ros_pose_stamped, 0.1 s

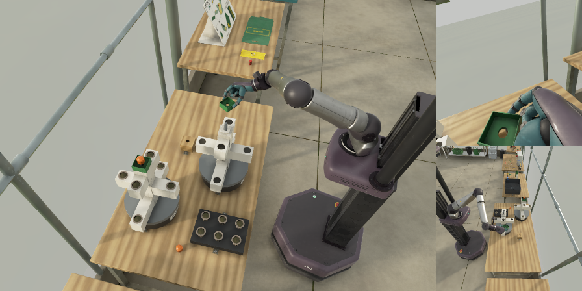R 657 -32 333, 29 69 -66, 92 -39 0, 37, tips 15 11 124, 15 79 125, 6 46 63, -10 43 56, -22 42 51. Base. Camera 270 1004 1359, 24 -58 -78, -91 -41 2
pose: {position: {x: 0.6574, y: -0.0316, z: 0.3332}, orientation: {x: -0.759, y: -0.505, z: -0.343, w: 0.227}}
gripper: {position: 0.0365}
thumb: {thumb_x: 0.0153, thumb_y: 0.0109, thumb_z: 0.1242}
index: {index_x: 0.0153, index_y: 0.0793, index_z: 0.1253}
middle: {middle_x: 0.0064, middle_y: 0.0455, middle_z: 0.0627}
ring: {ring_x: -0.0101, ring_y: 0.0431, ring_z: 0.0557}
little: {little_x: -0.0221, little_y: 0.0420, little_z: 0.0511}
base: {forward: 0.0000, left: 0.0000, turn_left: 0.000}

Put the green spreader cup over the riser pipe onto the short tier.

pose: {position: {x: 0.6476, y: 0.0149, z: 0.3959}, orientation: {x: -0.738, y: -0.535, z: -0.333, w: 0.241}}
gripper: {position: 0.0214}
thumb: {thumb_x: 0.0161, thumb_y: 0.0205, thumb_z: 0.1236}
index: {index_x: 0.0159, index_y: 0.0705, index_z: 0.1246}
middle: {middle_x: 0.0064, middle_y: 0.0452, middle_z: 0.0631}
ring: {ring_x: -0.0104, ring_y: 0.0426, ring_z: 0.0559}
little: {little_x: -0.0217, little_y: 0.0421, little_z: 0.0512}
base: {forward: 0.0003, left: -0.0002, turn_left: 0.000}
